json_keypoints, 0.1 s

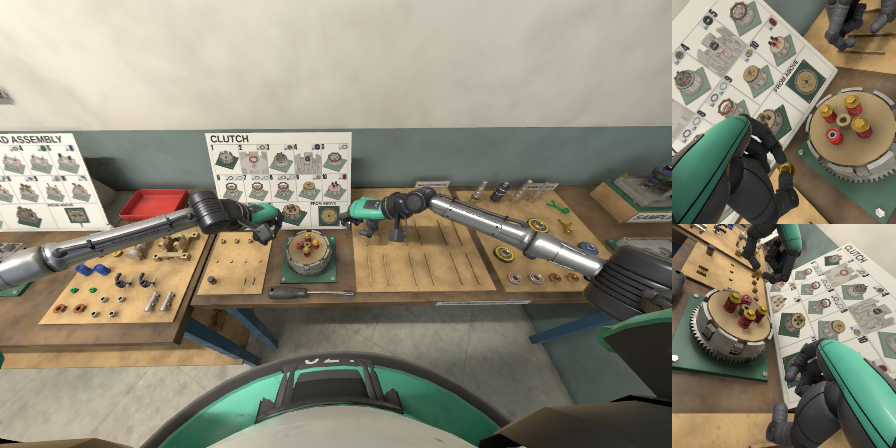R 468 -78 73, 8 16 -98, 46 87 18, 14, tips 17 26 106, 17 68 108, 6 43 74, -10 40 66, -21 39 60. L 447 150 93, -1 0 -100, -88 47 0, 3, tips 18 -34 106, 19 -59 108, 7 -45 65, -10 -42 58, -21 -41 52. Base. Head -3 51. Camera 79 -4 595, 62 -3 -78, -5 -100 0
{"right": {"points": [458.0, -97.2, 190.6, 460.0, -93.0, 69.4, 475.7, -63.0, 75.6], "thumb": [17.0, 26.3, 106.5], "index": [17.3, 67.8, 108.0], "middle": [6.1, 43.5, 73.9], "ring": [-9.5, 40.3, 65.7], "little": [-21.2, 38.8, 59.8]}, "left": {"points": [447.7, 150.4, 212.9, 436.7, 155.5, 92.9, 457.2, 144.6, 92.8], "thumb": [17.7, -33.6, 105.9], "index": [18.6, -58.9, 108.2], "middle": [6.7, -44.6, 64.8], "ring": [-10.3, -41.6, 57.7], "little": [-21.4, -40.8, 52.2]}, "base": [0.0, 0.0, 0.000], "head": [-0.051, 0.888]}

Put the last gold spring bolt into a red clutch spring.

{"right": {"points": [458.1, -97.3, 190.4, 460.1, -93.0, 69.3, 475.8, -63.1, 75.5], "thumb": [17.0, 26.4, 106.5], "index": [16.9, 67.6, 108.1], "middle": [6.1, 43.8, 73.7], "ring": [-9.5, 40.4, 65.8], "little": [-21.0, 38.8, 59.9]}, "left": {"points": [433.5, 99.6, 213.8, 423.9, 101.5, 93.8, 442.8, 94.8, 93.8], "thumb": [17.9, -35.6, 104.4], "index": [18.4, -55.2, 105.7], "middle": [6.7, -44.7, 64.8], "ring": [-10.0, -41.3, 57.8], "little": [-21.1, -40.8, 52.1]}, "base": [0.1, 0.1, 0.000], "head": [-0.053, 0.886]}
